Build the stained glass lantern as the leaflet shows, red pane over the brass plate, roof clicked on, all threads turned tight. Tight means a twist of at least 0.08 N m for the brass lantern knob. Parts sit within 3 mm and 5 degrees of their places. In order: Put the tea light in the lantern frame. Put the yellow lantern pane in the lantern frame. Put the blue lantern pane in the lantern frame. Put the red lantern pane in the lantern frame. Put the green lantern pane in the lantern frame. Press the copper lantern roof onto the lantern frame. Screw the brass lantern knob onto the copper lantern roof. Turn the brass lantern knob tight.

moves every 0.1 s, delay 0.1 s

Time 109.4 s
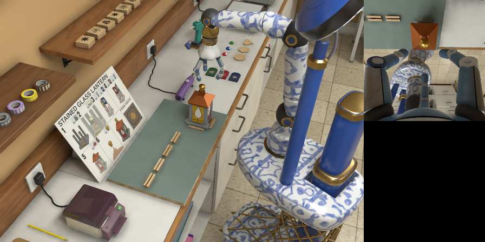C541 R529738595500600500578500562077t500452647i540522647m461523647e596671553

R519490493
R511495496
R505498498
hold
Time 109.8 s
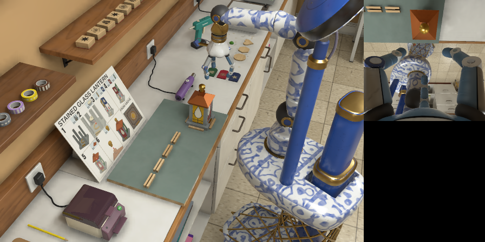C541 R536734592500600500578500562084t500450647i543525647m457525647e604670550

hold
hold
hold
hold
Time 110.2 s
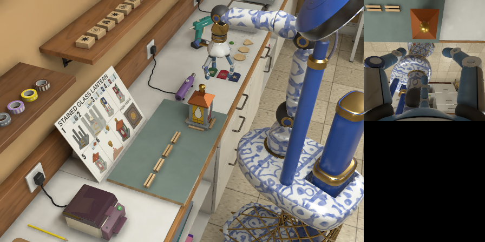C541 R536734592500600500578500562084t500450647i543525647m457525647e605670549

hold
hold
hold
hold
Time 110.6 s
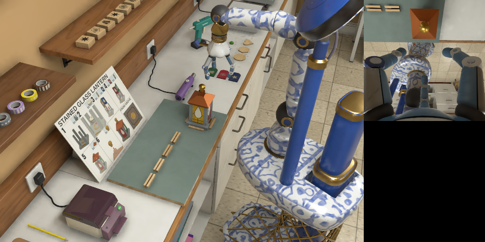C541 R536734592500600500578500562084t500450647i543525647m457525647e605670549

done
